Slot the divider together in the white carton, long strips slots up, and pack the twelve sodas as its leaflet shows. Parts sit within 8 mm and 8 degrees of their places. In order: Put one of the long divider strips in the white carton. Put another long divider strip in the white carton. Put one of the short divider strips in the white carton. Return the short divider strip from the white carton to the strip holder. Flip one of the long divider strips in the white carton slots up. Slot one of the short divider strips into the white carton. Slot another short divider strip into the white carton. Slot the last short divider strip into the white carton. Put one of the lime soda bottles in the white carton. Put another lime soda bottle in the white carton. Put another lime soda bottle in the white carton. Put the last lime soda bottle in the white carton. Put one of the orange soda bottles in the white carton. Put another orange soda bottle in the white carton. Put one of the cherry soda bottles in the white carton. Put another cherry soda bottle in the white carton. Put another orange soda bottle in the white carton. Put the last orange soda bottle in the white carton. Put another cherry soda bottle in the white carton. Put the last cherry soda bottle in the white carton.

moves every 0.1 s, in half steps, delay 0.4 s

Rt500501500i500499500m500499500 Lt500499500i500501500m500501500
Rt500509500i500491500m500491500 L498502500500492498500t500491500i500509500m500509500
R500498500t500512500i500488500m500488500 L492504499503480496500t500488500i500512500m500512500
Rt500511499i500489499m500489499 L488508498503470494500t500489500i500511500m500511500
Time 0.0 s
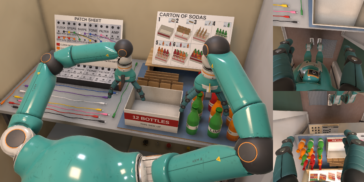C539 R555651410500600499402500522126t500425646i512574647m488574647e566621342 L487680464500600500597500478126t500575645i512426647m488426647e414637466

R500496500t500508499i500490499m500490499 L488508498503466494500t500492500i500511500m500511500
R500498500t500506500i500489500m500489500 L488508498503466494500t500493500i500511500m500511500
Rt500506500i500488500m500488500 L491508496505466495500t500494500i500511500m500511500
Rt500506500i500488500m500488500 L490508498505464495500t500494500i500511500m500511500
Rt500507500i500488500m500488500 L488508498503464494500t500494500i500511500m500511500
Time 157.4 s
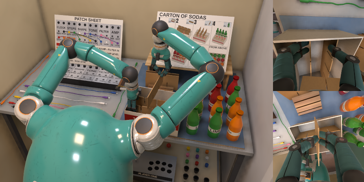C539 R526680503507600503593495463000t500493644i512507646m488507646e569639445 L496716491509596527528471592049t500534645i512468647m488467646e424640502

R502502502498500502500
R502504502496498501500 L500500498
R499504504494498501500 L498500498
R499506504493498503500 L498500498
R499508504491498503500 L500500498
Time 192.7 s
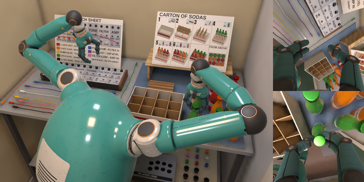C539 R563701464504600507588500452014t500485644i512515645m488516646e585642388 L442671537521596520570471566049t500534645i512468647m488467646e365654528

Rt500527485i500479491m500477490
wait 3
R500500500
R500482500
R500458500
R500426500e488472498
R498400500e484462501
R491388504
R479394513
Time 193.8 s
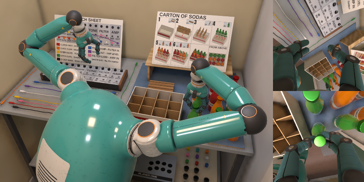C539 R564697464504600507588500452012t500486644i512515646m488515646e585641388 L442671537521596520570471566049t500534645i512468647m488467646e365654528

R458414531498500500500
R437440548
R420470561e473460581
R415492566e469464584
R413502566e466474587
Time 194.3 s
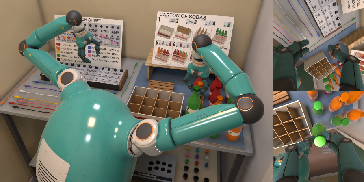C539 R557669468505600507588499452012t500486644i512515646m488515646e580631395 L442671537521596520570471566049t500534645i512468647m488467646e365654528

R415504566500500500500e460478586
R413504566e454480585
R411502565500500500500t500526486e448482584
R413502566e442486583
R415504566e437490578
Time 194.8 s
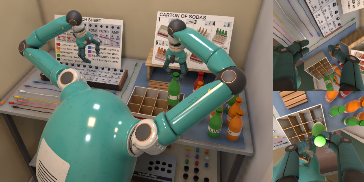C539 R536668484505600506588498452012t500486644i512515646m488515646e571622418 L442672537521596520570471566049t500534645i512468647m488467646e365654528

R415504564500500500500e432494575
R418504561e431498569
R437502548e444500551
R458500531e460500531
R481498515
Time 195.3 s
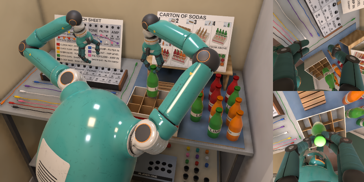C539 R512669502505600505588497452012t500486644i512515646m488515646e554619441 L442672537521596520570471566049t500534645i512468647m488467646e365654528

R495498503
hold
hold
R497506504
R497512508
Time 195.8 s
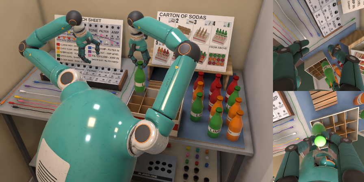C539 R502670510505600505588497452012t500486644i512515646m488515646e545619449 L442671537521596520570471566049t500534645i512468647m488467646e365654528

R497514506
R500510502
R500510500t500525487
R500512498
R500516498
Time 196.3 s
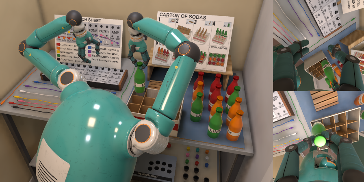C539 R501673511505600505588498452012t500486644i512515646m488515646e545620450 L442671537521596520570471566049t500534645i512468647m488467646e365654528

R500522500
R498536502
R498552502500500498500
R498568500
R496576499498500498500e503522515
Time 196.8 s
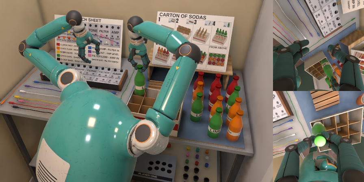C539 R501677511505600505588498452012t500486644i512515646m488515646e546622451 L442671537521596520570471566049t500534645i512468647m488467646e365654528

R496564499
R498546500
R500528500
R502516500
R500508500
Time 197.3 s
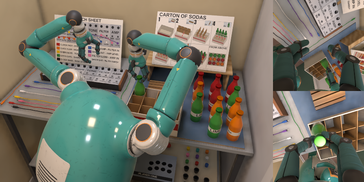C539 R500695511507600504588496452012t500486644i512515646m488515646e548628454 L442672537521596520570471566049t500534645i512468647m488467646e365654528

hold
hold
hold
Rt500513494i500489496m500488495
Rt500500501i500499500m500499500
Rt500499500i500501500m500501500
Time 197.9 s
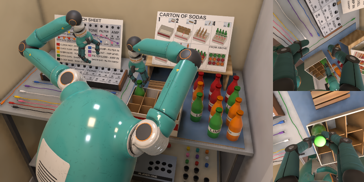C539 R500700511507600504588496452014t500485644i512516646m488516646e548630455 L442671537521596520570471566049t500534645i512468647m488467646e365654528

R500500500t500498500i500503500m500503500
Rt500497500i500503500m500503500
R500498500t500492500i500508500m500508500
R500482500t500482500i500518500m500517500
R502464498t500482500i500517500m500517500
R516448493502498500500
R535442488502494500500i500505500
R563460477500492500500
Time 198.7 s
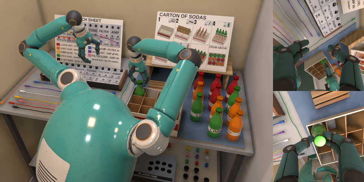C539 R500697511507600504588496452041t500471645i512529646m488529647e548630455 L442671537521596520570471566049t500534645i512468647m488467646e365654528

R587488467500492500500
R600502463500490502500t500499501e570508435
R602502463500490502500
R600502463500492500500
R598502463500490500500
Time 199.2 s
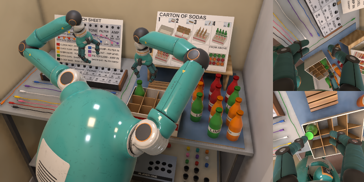C539 R513688506506600506590497457057t500463645i512536646m488537646e558627445 L442671537521596520570471566049t500534645i512468647m488467646e365655528

R598500463500490500500
R600500463502492500500e541516430
R598502463500492500500e535516431
R598502463500490500500e530520436
R598502465500490500500e525520439
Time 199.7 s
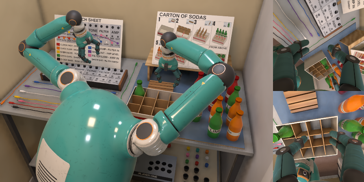C539 R544688495504600507594499466058t500462646i512536646m488537646e574632426 L442671537521596520570471566049t500534645i512468647m488467646e365654528

R591502466500492500500e520518447
R563512477500494500500e513514464
R535520488500494500500
R515514497
R504506499
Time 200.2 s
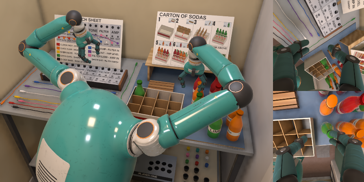C539 R570689486502600508597500474058t500462646i512536646m488537646e582637409 L442671537521596520570471566049t500534645i512468647m488467646e365654528

hold
hold
R498514500t500504500i500496500m500496500
R498528500t500512500i500488500m500488500
R498534498t500512500
R500534500t500512500i500488500m500488500
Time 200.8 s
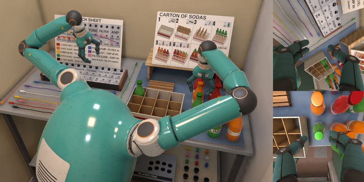C539 R573692485502600508597500476058t500462646i512536646m488537646e584639406 L442671537521596520570471566049t500534645i512468647m488467646e365654528

R500528500t500513500i500488500m500488500
R500520500t500513500i500488500m500488500
R500510500t500504499i500498500m500498500
Rt500513495i500490497m500490497
Rt500521489i500483493m500484493
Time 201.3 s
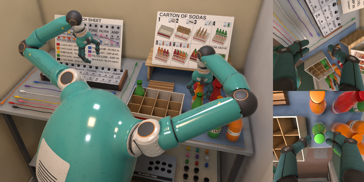C539 R572699485502600508597500476031t500476646i512523646m488524646e585642406 L442671537521596520570471566049t500534645i512468647m488467646e365654528

Rt500527486i500478491m500479491
Rt500526486i500478490m500480491
Rm500479491
hold
Rm500480491
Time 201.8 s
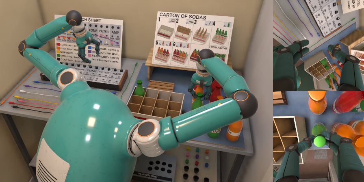C539 R572701485502600508597500476013t500486644i512516646m488515646e585642406 L442671537521596520570471566049t500534645i512468647m488467646e365654528

hold
R500496500
R500480500500498500500
R500460500500496500500
R498430500500492498500
R496406499500486498500
R489396502500482500500e480460509
R476402508500480500500e478460520
R452420520500480498500e476464532
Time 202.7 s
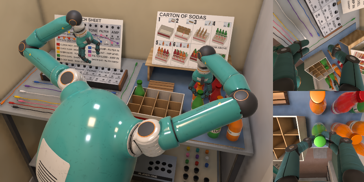C539 R572693485502600508598499479013t500486644i512516646m488515646e584640406 L442671537521596520570471566049t500534645i512468647m488467646e365654528

R428442528498480498500e474468544
R412468535498480500500e472474552
R406484538500482500500
R404494538500484498500
R404494538500484498500
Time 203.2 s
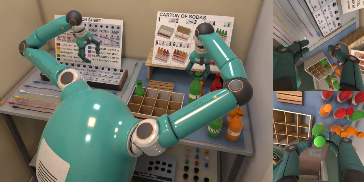C539 R560669489502600508600498500013t500486644i512516646m488515646e578630413 L442671537521596520570471566049t500534645i512468647m488467646e365654528

R402494537500482500500
R404492538500484500500e455482557
R408492536500484500500t500524487e452480554
R413496533500484500500e452486552
R437506523500488500500
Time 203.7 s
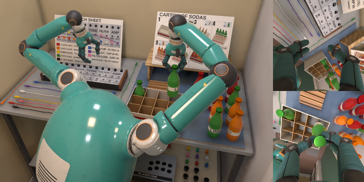C539 R536668499501600508599497515013t500486644i512516646m488515646e569626429 L442671537521596520570471566049t500534645i512468647m488467646e365654528

R467518512500492500500
R489512506
R498502502502498500500
hold
R500498498
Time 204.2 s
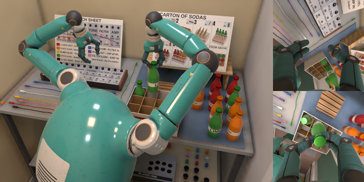C539 R517669506501600508596497527013t500486644i512516646m488515646e559623441 L441672537521596520570471566049t500534645i512468647m488467646e365654528

R500500498
R500508498
R499518496
R499520496
R500518498
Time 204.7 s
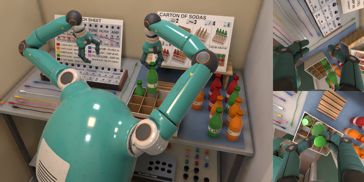C539 R516670506501600509596497528013t500486644i512516646m488515646e559624441 L442671537521596520570471566049t500534645i512468647m488467646e365654528

R500518500
R500524500
R500538502
R500552502
R500568500e513526508
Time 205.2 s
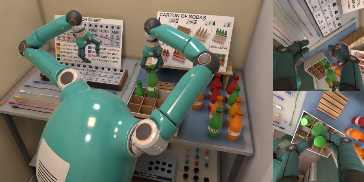C539 R516676505501600509596497527013t500486644i512516646m488515646e561626441 L442671537521596520570471566049t500534645i512468647m488467646e365654528

R502576500498500502500e513528508
R502564500e511526508
R500546500e507520507
R498528500e506512503
R500518500e504508503
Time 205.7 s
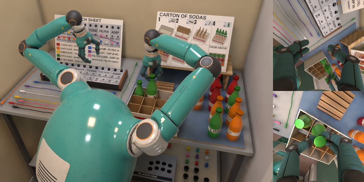C539 R516694506500600507596498528013t500486644i512516646m488515646e564633443 L442672537521596520570471566049t500534645i512468647m488467646e365654528

R500508500e500502502
hold
hold
Ri500477490m500479491
R500502500t500519492i500483493m500484494
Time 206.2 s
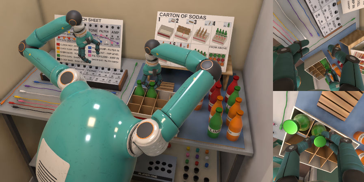C539 R516700506500600508596498528013t500486644i512516646m488515646e565636445 L442672537521596520570471566049t500534645i512468647m488467646e365654528

Rt500507498i500494498m500494498
Rt500499500i500501500m500501500
R500500500t500498500i500502500m500502500
Rt500497500i500503500m500503500
Rt500496500i500504500m500504500
R500496500t500486500i500513500m500513500
R500482500t500481500i500517500m500521500
R502462500m500515500
R505436497t500491500i500508500m500508500
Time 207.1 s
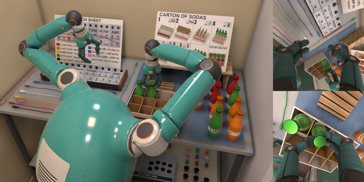C539 R516700505500600508596498528021t500482645i512519646m488519646e565636445 L442671537521596520570471566049t500534645i512468647m488467646e365654528

R514420490
R542444469502498500500i500502500
R574484448e547498429
R590502441e553508418
R590506441e551518418
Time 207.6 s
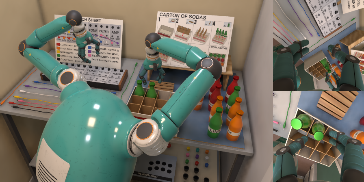C539 R518687505500600508596498528056t500463645i512536646m488537646e564631441 L442671537521596520570471566049t500534645i512468647m488467646e365654528

R590506441e543518416
R590504439e538518411
R588506439498500502500e531522418
R588504441e523518417
R588506441
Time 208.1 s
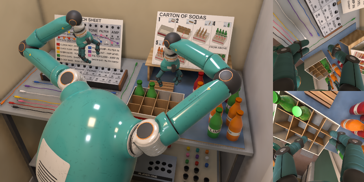C539 R541686490499600509596498528057t500462645i512537646m488537646e578633419 L442671537521596520570471566049t500534645i512468647m488467646e365654528

R590506441
R590506441500500500500
R588504439
R588504441e497514437
R583506446500500500500e494510444
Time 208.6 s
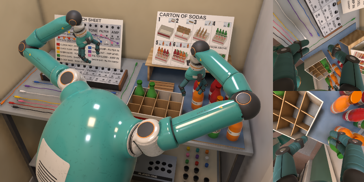C539 R568687472498600509596499528057t500462645i512537646m488537646e585640396 L442671537521596520570471566049t500534645i512468647m488467646e365654528

R558516460
R532524477
R514516492
hold
hold
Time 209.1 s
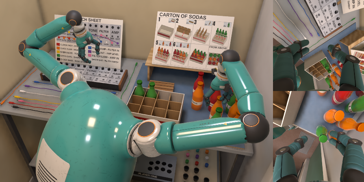C539 R587689459497600509596500529057t500462645i512537646m488537646e584644380 L442671537521596520570471566049t500534645i512468647m488467646e365654528

hold
R500514498t500508500i500492500m500492500
R500528498t500512500i500488500m500488500
R500534498498502502500t500512500i500488500m500488500
R500534500t500511500i500488500m500488500
R500528500500500500500t500511500i500488500m500489500
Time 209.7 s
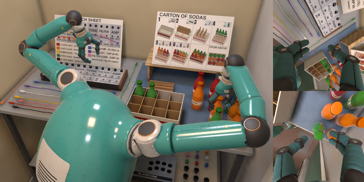C539 R589694457498600509596499529050t500466645i512533646m488533646e584645378 L442671537521596520570471566049t500534645i512468647m488467646e365654528

R500520500t500511500i500488500m500489500
R500512500t500507498i500495499m500495499
Rt500517493i500487495m500487495
Rt500526486i500480491m500480491
Rt500527485i500478490m500479490
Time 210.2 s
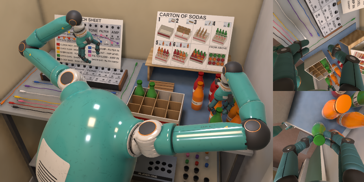C539 R589701457497600508596500528017t500483645i512516647m488516647e585647378 L442671537521596520570471566049t500534645i512468647m488467646e365654528

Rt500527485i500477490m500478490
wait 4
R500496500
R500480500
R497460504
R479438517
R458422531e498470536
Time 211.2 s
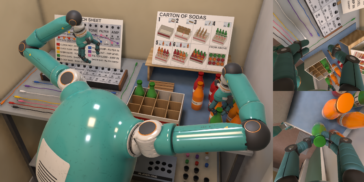C539 R589701457497600508596500528012t500485644i512515646m488515645e585647378 L442671537521596520570471566049t500534645i512468647m488467646e365654528

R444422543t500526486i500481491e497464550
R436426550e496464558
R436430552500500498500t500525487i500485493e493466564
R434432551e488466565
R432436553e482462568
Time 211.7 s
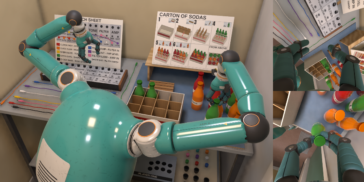C539 R581685463498600508596500528011t500485644i512511645m488516646e584642385 L442671537521596520570471566049t500534645i512468647m488467646e365654528

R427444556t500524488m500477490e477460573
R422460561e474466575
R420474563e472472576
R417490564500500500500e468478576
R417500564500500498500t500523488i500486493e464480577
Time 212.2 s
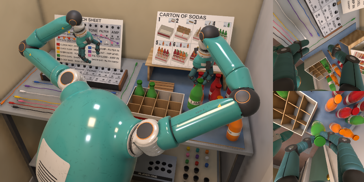C539 R563668478499600508596499528011t500485644i512511645m488516646e580632404 L442671537521596520570471566049t500534645i512468647m488467646e365654528

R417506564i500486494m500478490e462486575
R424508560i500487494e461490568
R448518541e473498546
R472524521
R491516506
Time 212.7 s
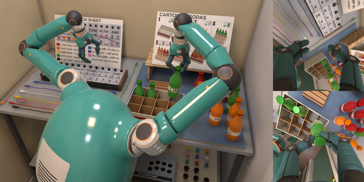C539 R540665495500600508596498528011t500485644i512512645m488516646e571625425 L442671537521596520570471566049t500534645i512468647m488467646e365654528

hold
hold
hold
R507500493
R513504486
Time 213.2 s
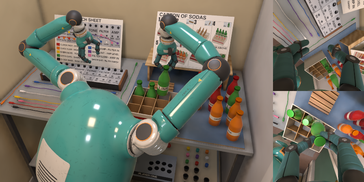C539 R532670501500600508596498528011t500485644i512512645m488516646e567626432 L442671537521596520570471566049t500534645i512468647m488467646e365654528

R510506488
R503508494
R500512500
R500514502
R500516500
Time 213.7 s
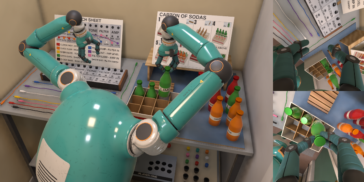C539 R534671499500600508596498528011t500485644i512512645m488516646e569627430 L442671537521596520570471566049t500534645i512468647m488467646e365654528

R498520500
R495534503496500497500t500522489m500477489
R492552509495500495500
R490568512493500493500e492516531
R490574512493500493500e492520533
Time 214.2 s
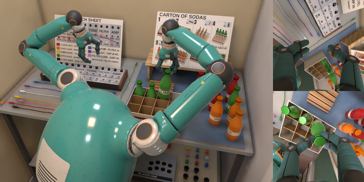C539 R534676499500600508596498528011t500485644i512512645m488516646e570629430 L442671537521596520570471566049t500534645i512468647m488467646e365654528

R493564507e497522526
R498548502498500500500e504518511
R500530500500500500500
R500520500
hold
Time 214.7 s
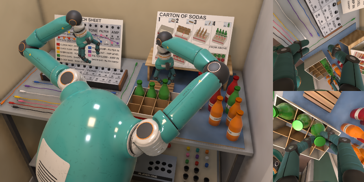C539 R532694502505600502596495528011t500485644i512512645m488516646e570634438 L442672537521596520570471566049t500534645i512468647m488467646e365654528

R500502498
hold
hold
Rt500517492i500490496m500482492
Rt500506498i500497499m500494498
Rt500499500i500501500m500501500
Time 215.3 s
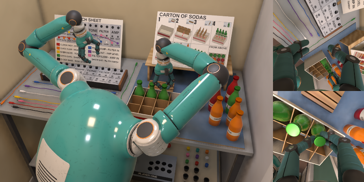C539 R532699502505600502596495528012t500485644i512512645m488517646e570636438 L442672537521596520570471566049t500534645i512468647m488467646e365654528

Rt500498500i500502500m500502500
Rt500497500i500503500m500503500
R500496500t500496500i500504500m500503500
R500480500t500486501i500516501m500512500
R502464498t500481501i500527500m500517500
R519448497502506500500i500524500m500514500
R539442497504514501500i500511500
R570464494506522499500i500501500
